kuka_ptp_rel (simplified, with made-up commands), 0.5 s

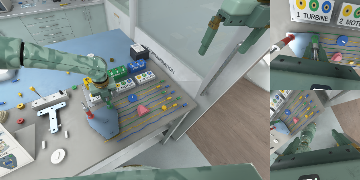R joints 133 56 -108 110 158 -121 94, 387 -276 406, 0 0 -100, 0 -100 0, 110. L joints 99 22 -124 95 113 -68 107, 449 116 101, 0 -1 -100, 32 -95 1, 21. Torso joints 461. Base. Head -4 51. Camera 107 -5 592, 62 -4 -78, -6 -100 0

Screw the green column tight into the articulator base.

R: PTP_REL {A1 0.17, A2 0.06, A3 -0.02, A4 -0.06, A5 0.19, A6 -0.17, A7 0.00}
L: PTP_REL {A1 -5.04, A2 2.51, A3 7.54, A4 -0.56, A5 -1.27, A6 -7.60, A7 -59.16}
L: GRIP(15.3)
SET_torso({t1 -1.0})
